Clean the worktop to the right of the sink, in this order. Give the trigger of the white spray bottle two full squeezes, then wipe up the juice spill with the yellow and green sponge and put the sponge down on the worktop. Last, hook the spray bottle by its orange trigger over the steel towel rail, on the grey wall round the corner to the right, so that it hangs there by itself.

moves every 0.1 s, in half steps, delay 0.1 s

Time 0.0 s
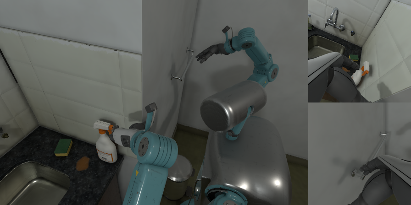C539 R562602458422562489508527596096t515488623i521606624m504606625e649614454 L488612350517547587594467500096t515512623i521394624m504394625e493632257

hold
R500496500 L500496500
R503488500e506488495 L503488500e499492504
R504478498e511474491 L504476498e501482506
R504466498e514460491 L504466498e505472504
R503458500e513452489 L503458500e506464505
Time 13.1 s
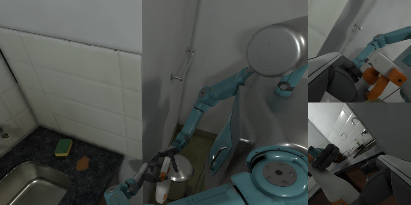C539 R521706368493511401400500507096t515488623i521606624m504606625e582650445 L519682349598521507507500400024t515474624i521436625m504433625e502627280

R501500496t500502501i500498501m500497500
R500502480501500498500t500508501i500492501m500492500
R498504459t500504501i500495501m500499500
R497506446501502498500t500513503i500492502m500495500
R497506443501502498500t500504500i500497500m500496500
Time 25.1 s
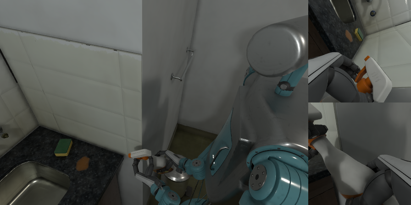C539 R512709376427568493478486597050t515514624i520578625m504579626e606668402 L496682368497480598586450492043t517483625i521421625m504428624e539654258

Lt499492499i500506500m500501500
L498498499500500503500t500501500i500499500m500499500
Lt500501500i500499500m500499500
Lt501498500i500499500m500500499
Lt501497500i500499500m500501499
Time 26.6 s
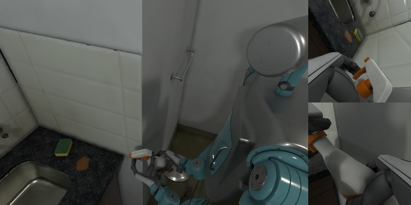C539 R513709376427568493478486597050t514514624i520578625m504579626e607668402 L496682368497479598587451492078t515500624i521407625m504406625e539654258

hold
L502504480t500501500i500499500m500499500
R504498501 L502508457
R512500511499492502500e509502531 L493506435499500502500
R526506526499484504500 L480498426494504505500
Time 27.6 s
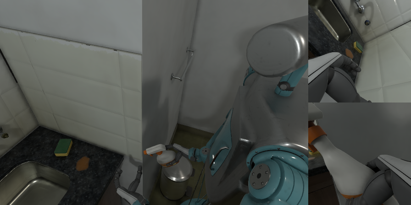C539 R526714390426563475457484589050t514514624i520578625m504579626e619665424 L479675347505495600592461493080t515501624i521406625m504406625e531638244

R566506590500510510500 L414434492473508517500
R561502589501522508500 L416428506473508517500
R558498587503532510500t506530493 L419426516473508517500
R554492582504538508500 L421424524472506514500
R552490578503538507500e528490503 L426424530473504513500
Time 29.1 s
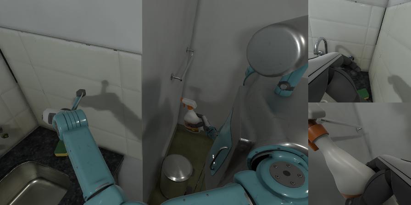C539 R569706458419538545540480589050t515514624i520578625m504579626e643651441 L425616369501567574600500499080t515501624i521406625m504406625e496605277

R539464593502526521500 L456412537470494518500e489414591
R535462595505524521500 L458416534471492516500
R528460597506524522500e499474532 L466430527475492514500
R524458596507522525500e493478530 L475450521483494510500
R515456595508522526500e492484524 L486476509491498506500
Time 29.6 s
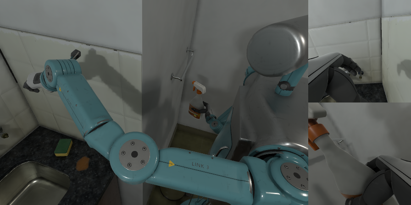C539 R579696484426521564562487577050t515514624i520578625m504579626e646644448 L414596377487583555599514503080t515501624i521406625m504406625e494585301

R510458589508522523500e490490517 L494492501
R505464571506518519500e488496513
R504472550505514514500t504529494e490498510
R503484527504508508500e494500505
hold
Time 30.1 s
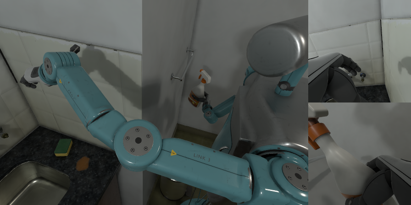C539 R582687503434503575575495566050t515514624i520578625m504579626e644641452 L413594378486584553599515503080t515501624i521406625m504406625e495581306

hold
R500498497498500499500
hold
hold
L500502500
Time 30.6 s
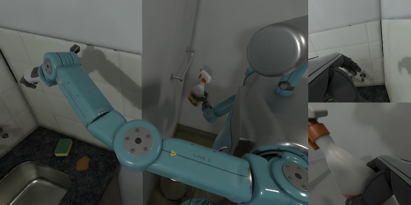C539 R582687503435503576576495565050t515514624i520578625m504579626e643641452 L413594378485584553599515503080t515501624i521406625m504406625e495581306

R500502500e505508496 L500506500e499512502
R500510500e508520489 L500514500e497524500
R501518498e511528485 L498522499e496532499
R498524499e508532486 L500526497e494538498
R500532497e508540486 L500534497e492546497
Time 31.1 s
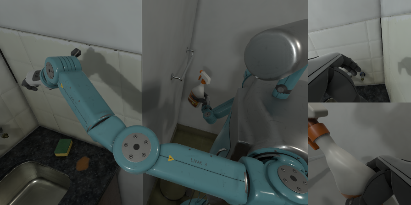C539 R582691504435503576576495565050t515514624i520578625m504579626e644645450 L413598378486584553599515503080t515501624i521406625m504406625e495585306

R501538498e508546486 L498542499e491552499
R500542500e506548485 L498548499e490558497
R500548500e503550482 L500552500e489562495
R501548498e502550484 L500550500e489560495
R501544498498500499500e502548487 L501548498e490558497
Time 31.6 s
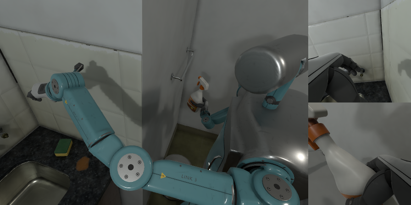C539 R582703503435503576576495565050t515514624i520578625m504579626e645657446 L412610378485584553599515503080t515501624i521406625m504406625e492600305

R500540500e503544490 L500542497e490552497
R498538499e501542491 L498542499e490550497
R500534497e502540494 L498540499e490548497
R501536498e502540494 L500540500e490550497
R500536500e502540494 L501538498e490550497
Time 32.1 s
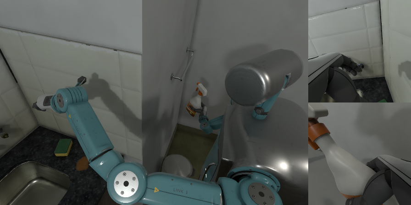C539 R582714503435504576576495565050t515514624i520578625m504579626e646669443 L412622378485584553599515503080t515501624i521406625m504406625e490614304

R500538500e500542493 L501544498e490552497
R501538498e500540493 L498542499e488552499
R501538498e499540494 L498542499e488550499
R500536500e499538494 L501540498e488548499
R500532500e501536496 L501536498e488546499
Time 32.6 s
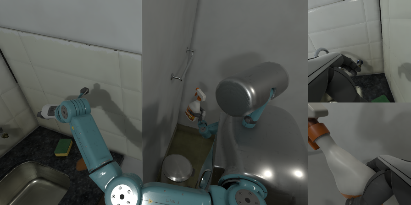C539 R582725503435504576576495565050t515514624i520578625m504579626e646680440 L412633378486584553599515503080t515501624i521406625m504406625e487628304

R501534498e501536496 L500536500e488546499
R500536497e499538494 L498538499e487548501
R498536499e499538492 L498540499e487550501
R500536500501500498500e499538492 L501542498500500497500e488550499
R501538498e498538493 L501542498e487550498
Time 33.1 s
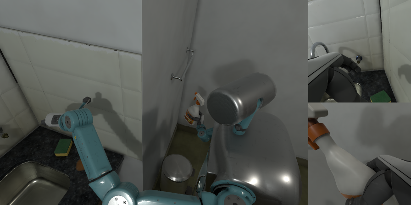C539 R582735503435503576576495565050t515514624i520578625m504579626e645690439 L412643378486584553599515503080t515501624i521406625m504406625e483641303

R501538498e499538494 L500540500500500500500e487550498
R500538500e499538494 L498540499e486552499
R500538500498500499500e499538494 L498540499e486552499
R500540500e499538492 L500544500e486556499
R501538498e499538492 L501542498e486554499
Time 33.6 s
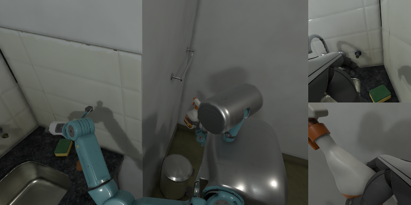C539 R582746503435504576576494565050t515514624i520578625m504579626e644701437 L412654378486584552599515503080t515501624i521406625m504406625e480655303

R501540498e496540492 L501544498e486556499
R500538500e496538492 L498540499e484554501
R500538500e496538492 L500542500e484554501
R500540497e496538492 L500542500e484554501
R501540498e494538491 L501542498e484556501
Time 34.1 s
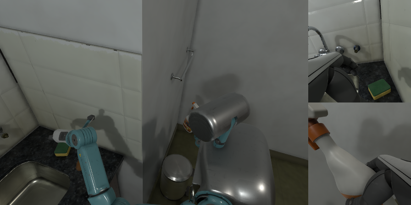C539 R582757503435504576576494565050t514514624i520578625m504579626e643711434 L412665379486584552599515503080t515501624i521406625m504406625e476669303

R500538500e494538491 L500542497e484554501
R500536500e494536491 L501540498e485554504
R500536500e496536492 L501538498e485552504
R500538500e493538490 L500540500e485554504
R501538498e494538488 L498542499e485554504
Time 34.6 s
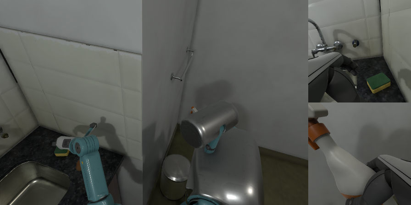C539 R582768503435504576576494565050t514514624i520578625m504579626e641722432 L412676378486584552599515503080t515501624i521406625m504406625e472684303

R501538498e494538488 L501540498e485554504
R500538500t504529494m500487496e494538488 L501538498e484554505
R498538499e493538485 L501538498e483556507
R500534500e493536485 L501536498e483554510
R501528498e496532485 L503528500e483548510
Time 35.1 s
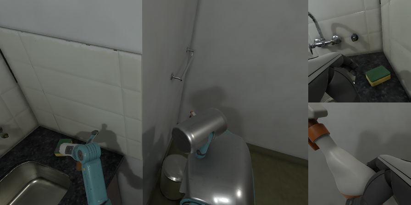C539 R582779503435504576576495565050t514514624i520578625m503579626e639732429 L412687378486584552599515503080t515501624i521406625m504406625e468699304

R501520498e496526485 L503520500e486538509
R501514498500500503500e496522482 L501516498502500501500e491530509
R500508500e493518483 L501508498e497520508
Re495510486 L503504500e500510507
hold
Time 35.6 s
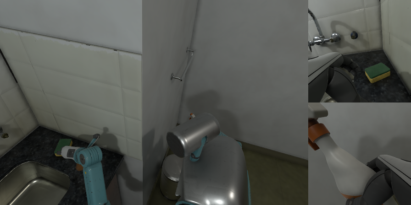C539 R582784503435503576576495565050t514514624i520578625m503579626e638739424 L413691378485583553599516503080t515501624i521406625m504406625e465708307

hold
hold
L498502499 E503499
E521492
E551481
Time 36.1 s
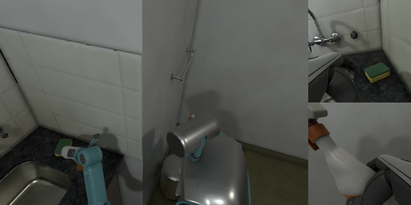C539 R582784503435503576576495565050t514514624i520578625m503579626e638739423 L413691378486584553599515503080t515501624i521406625m504406625e465708307

E584468
E609459
E619455
E612458
E588467
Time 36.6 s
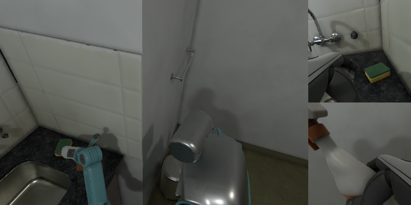C539 R582784503435503576576495565050t514514624i520578625m503579626e638739423 L413691378486584553599515503080t515501624i521406625m504406625e465708307

E553480
hold
hold
hold
hold
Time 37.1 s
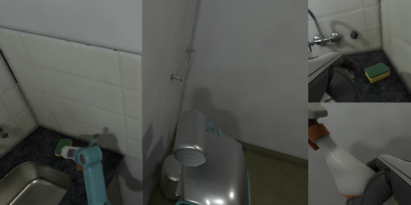C539 R582784503435503576576495565050t514514624i520578625m503579626e638739423 L413691378486584553599515503080t515501624i521406625m504406625e465708307

hold
hold
L478506512498498500500
L456514527
L437520541498498500500
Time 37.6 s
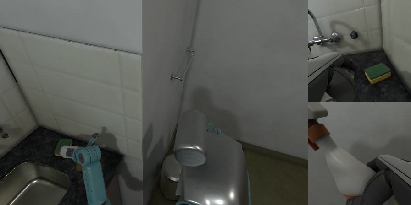C539 R582784503435503576576495565050t514514624i520578625m503579626e638739423 L410692380485584552599515504080t515501624i521406625m504406625e465708308

L428520547498498500500
L422522550496498501500
L422524550496498503500
L429530546
L443538542498498502500
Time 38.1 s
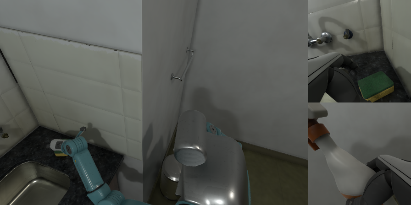C539 R582784503435503576576495565050t514514624i520578625m503579626e638739423 L391698392485586549599515504080t515501624i521406625m504406625e466699322

L465544529
L481546520
L490546512
L496540511
L499522504
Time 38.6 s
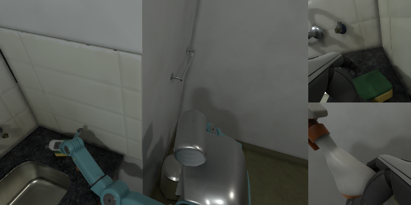C539 R582784503435503576576495565050t514514624i520578625m503579626e638739423 L384709399484586549599516505080t515501624i521406625m504406625e468696331

L498506500
L500500500
hold
hold
Lt500493500i500507500m500506500
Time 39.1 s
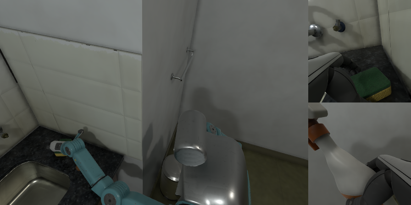C539 R582784503435503576576495565050t514514624i520578625m503579626e638739423 L384711400484586549599516505080t515501624i521406625m504406625e469697331

Lt500488500i500513500m500511500
Lt500487500i500513500m500512500
Lt500488500i500512500m500512500
Lt500490500i500505500m500505500
Lt500496500i500505500m500505500
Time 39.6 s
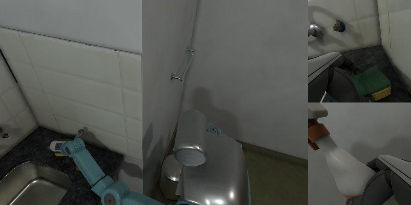C539 R582784503435503576576495565050t514514624i520578625m503579626e638739423 L384711400484586549599516505054t515489624i521420625m505419625e469697331

L500500498t500501500i500501500m500501500
Lt500490499i500508499m500504499
Lt501477497i500514498m500508498
Lt502469494i500519497m500511498
Rt506529494m501487495 L505492495t502473494i500518497m500511498
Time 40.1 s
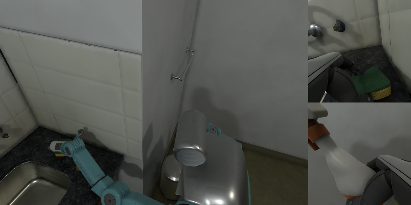C539 R582784503435503576576495565050t514514624i520578625m503579626e638739423 L384711400484586549599516505041t515481624i521427625m505423625e469697331

L511478486t501482496i500513498m500510499
L524474479t501491498i500508498
L546484477t500495499i500505499
L559500476t500497500i500504500m500505500e494552448
L563516476t500497500i500503500m500504500
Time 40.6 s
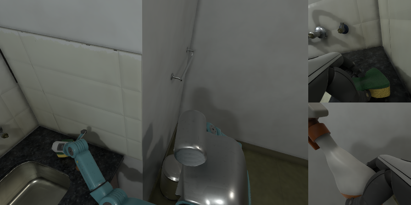C539 R582784503435503576576495565050t515514624i520578625m503578625e638739423 L391707395483586549599516505030t515476624i521432625m505429625e467703326

L563526478t500497500i500503500
L561528478
L561520476t500496499i500503499
L566512475i500503499m499503499
L569508477t500496499
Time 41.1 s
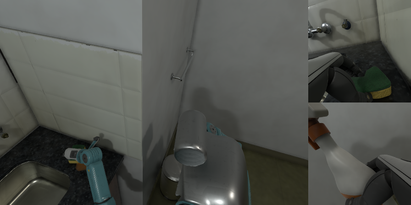C539 R582784503435503576576495565050t515514624i520578625m503578625e638739423 L407712389483585549598517505037t515481625i522430626m505428626e468716314

L571506476i499503500e506526470
L570506474t500495500m500504499e506522470
L570506472t500495500e507520474
L554504463e508518470
Rt504529494 L529504448i500505499e508514458
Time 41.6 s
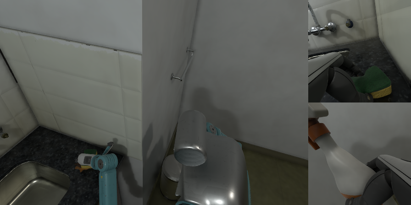C539 R582784503435503576576495565050t515514624i520578625m503578625e638739423 L425712382483585549598517505040t515483625i521428626m504428626e470724306

L495504444e505506454
L466504452
L444504474
L433504499
L428504518
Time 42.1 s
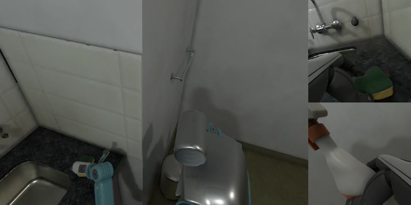C539 R582784503435503576576495565050t514514624i520578625m503579625e638739423 L419712372484586549599516505040t516484625i521429626m504429626e471725297

L428504526
L442504540
L470504555
L505504558
L535504546
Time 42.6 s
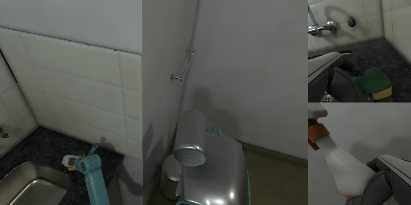C539 R582784503435503576576495565050t514514624i520578625m503579625e638739423 L407712382484586549599516505040t515484625i521429626m504429625e468719306

L556504524
L565504500e506518489
L568504483
L568504473
L552504462
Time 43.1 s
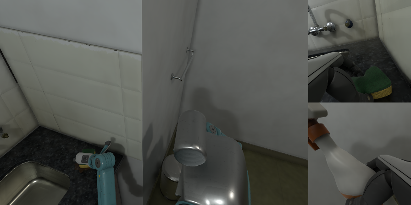C539 R582784503435503576576495565050t514514624i520578625m503579625e638739423 L422712383483585549598517505040t515484625i521429626m504428626e470723307

L524506446
L489504443
L459504457
L439504481
L429504503
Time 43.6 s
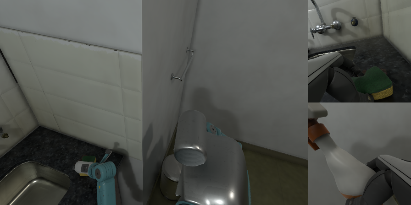C539 R582784503435503576576495565050t514514624i520578625m503579625e638739423 L422712372483586549599516505040t516484625i521429626m504429626e471726298

L426504518
L427504524e487472527
L428504526
L428504530
L432504538
